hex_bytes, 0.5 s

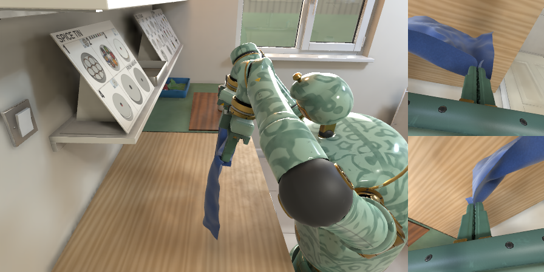R 73 351 758, -23 97 13, -50 0 -86, 2. L 63 351 555, -26 97 2, -4 1 -100, 2. Base. Camera 676, 1 47 88, 100 -2 0

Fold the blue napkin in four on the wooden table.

800800800800800800FDC800800800800800800FC3800800800
